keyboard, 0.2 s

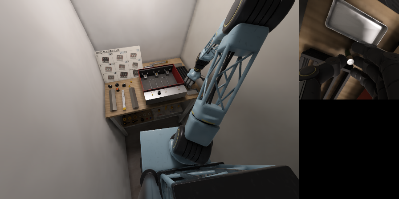R 388 744 649, -4 100 -3, -79 -5 -61, 10, tips 0 -16 175, 30 13 177, 0 17 178, -30 14 177. Base. Camera 795, 0 84 54, 100 0 0

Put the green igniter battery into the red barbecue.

> r5 x10 thumb 0 2 -1 index 0 -1 0 middle 0 -3 -1 ring 0 -1 0
